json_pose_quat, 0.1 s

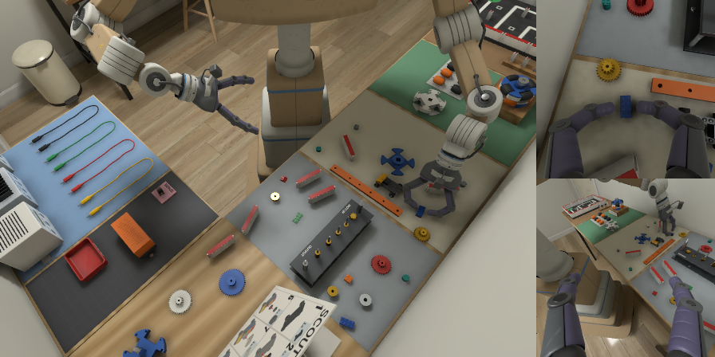R 304 -116 240, -15 82 -55, 98 8 -15, 126, tips 0 -74 146, 0 74 147. L 502 316 12, 45 -28 -85, -52 -85 0, 27, tips 0 22 130, 0 -22 130. Base. Camera 901 -21 865, -52 -7 -85, -1 100 -8
{"right": {"position": [0.304, -0.116, 0.240], "rotation": [0.392, -0.623, -0.622, -0.268], "gripper": 0.126, "thumb": [0.000, -0.074, 0.146], "index": [0.000, 0.074, 0.147]}, "left": {"position": [0.502, 0.316, 0.012], "rotation": [0.076, 0.926, -0.261, 0.263], "gripper": 0.027, "thumb": [0.000, 0.022, 0.130], "index": [0.000, -0.022, 0.130]}, "base": [0.000, 0.000, 0.000]}

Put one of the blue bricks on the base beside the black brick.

{"right": {"rotation": [0.393, -0.623, -0.622, -0.268]}, "left": {"position": [0.503, 0.317, 0.001]}}
